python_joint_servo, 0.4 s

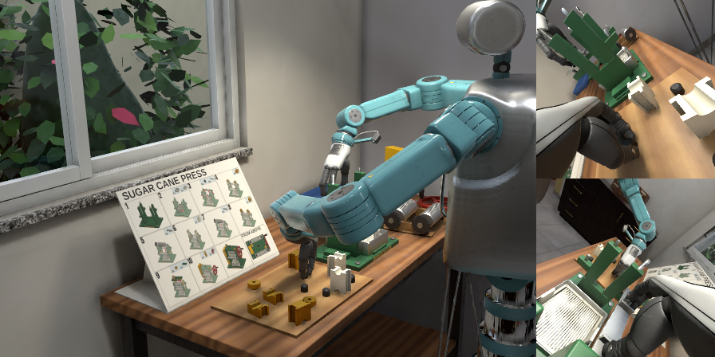R joints 97 22 -102 83 116 -47 -41, 493 2 160, 0 0 -100, -1 100 0, 63, tips 15 9 125, 21 86 126, 4 87 125. L joints 44 62 -59 101 92 -50 -53, 432 259 26, 5 2 -100, -26 96 0, 9, tips 15 -35 124, 21 -58 125, 4 -59 125. Torso joints 317. Base. Camera -343 1433 647, 58 -77 -26, -80 -60 -2
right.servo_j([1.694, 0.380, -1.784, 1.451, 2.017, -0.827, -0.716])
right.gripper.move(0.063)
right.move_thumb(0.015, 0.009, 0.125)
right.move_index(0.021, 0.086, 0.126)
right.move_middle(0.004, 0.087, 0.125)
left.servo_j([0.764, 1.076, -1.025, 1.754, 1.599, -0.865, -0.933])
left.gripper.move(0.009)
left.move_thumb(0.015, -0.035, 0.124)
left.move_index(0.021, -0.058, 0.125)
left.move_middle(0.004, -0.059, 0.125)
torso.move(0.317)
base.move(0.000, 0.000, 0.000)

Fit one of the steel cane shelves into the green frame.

right.servo_j([1.692, 0.376, -1.805, 1.447, 2.027, -0.806, -0.729])
right.gripper.move(0.049)
right.move_thumb(0.016, 0.024, 0.124)
right.move_index(0.021, 0.076, 0.126)
right.move_middle(0.004, 0.082, 0.124)
left.servo_j([0.765, 1.078, -1.024, 1.758, 1.600, -0.866, -0.931])
left.gripper.move(0.000)
left.move_thumb(0.016, -0.045, 0.121)
left.move_index(0.020, -0.050, 0.122)
left.move_middle(0.004, -0.056, 0.123)
torso.move(0.316)
